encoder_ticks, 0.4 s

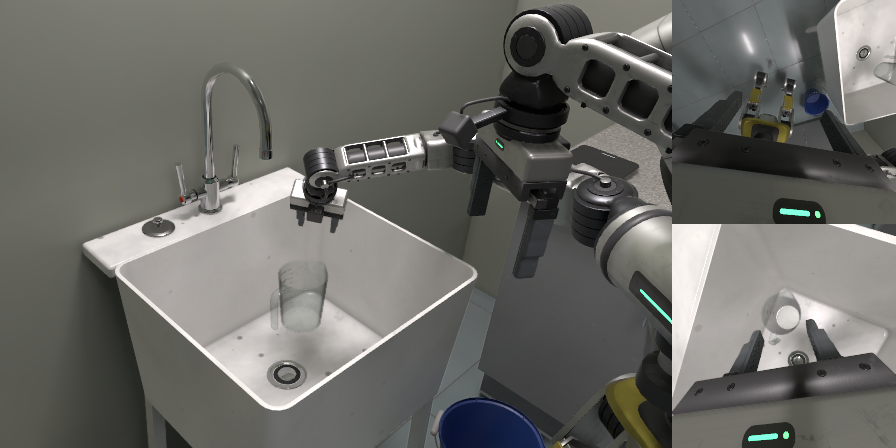R joints 76 75 -85 71 -118 85 112, 403 -638 877, -10 -45 -89, -93 37 -8, 60. L joints 152 3 -112 72 -27 98 -119, 341 -22 1246, 0 0 -100, 0 -100 0, 110. Torso joints 381. Camera 663 497 1604, -22 -82 -53, -97 21 7
2908,2903,1075,2861,706,3018,3327,60,3780,2086,773,2872,1740,3165,694,110,381

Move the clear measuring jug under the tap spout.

2865,2897,1077,2785,763,2994,3384,60,3780,2086,773,2873,1740,3165,694,110,381
